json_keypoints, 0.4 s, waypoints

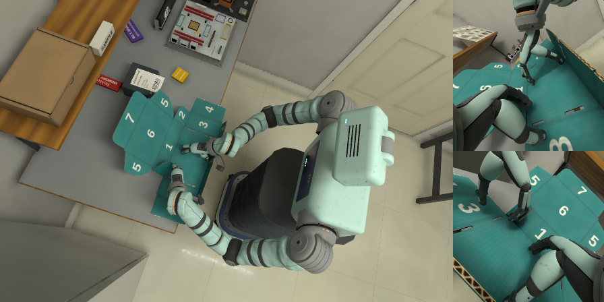R 470 -3 833, 4 7 -100, 100 4 4, 81, tips 13 -11 102, 18 89 104, 4 89 105. L 504 113 857, 10 -6 -99, -42 90 -9, 48, tips 12 -9 105, 18 -69 105, 3 -69 105. Base. Camera 451 331 1961, -8 -33 -94, -94 -29 19
{"right": {"points": [465.1, -11.5, 952.6, 419.7, -4.6, 830.9, 520.1, -0.6, 835.1], "thumb": [12.6, -11.2, 102.0], "index": [17.8, 89.0, 104.0], "middle": [3.5, 89.5, 105.0]}, "left": {"points": [492.6, 119.9, 976.1, 490.1, 143.8, 853.7, 518.5, 82.4, 860.0], "thumb": [12.5, -8.8, 104.5], "index": [18.2, -69.5, 105.3], "middle": [3.4, -69.2, 105.2]}, "base": [0.0, 0.0, 0.000]}

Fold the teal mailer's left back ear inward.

{"right": {"points": [465.5, -13.4, 942.0, 424.8, -5.7, 820.1, 517.9, -2.2, 824.9], "thumb": [12.4, -5.3, 103.0], "index": [18.1, 87.9, 104.6], "middle": [3.5, 88.3, 106.7]}, "left": {"points": [505.9, 96.9, 965.7, 507.9, 124.2, 843.9, 536.4, 61.7, 849.9], "thumb": [13.0, -8.4, 104.7], "index": [17.8, -69.8, 105.3], "middle": [3.5, -70.0, 105.1]}, "base": [0.2, -0.1, 0.000]}
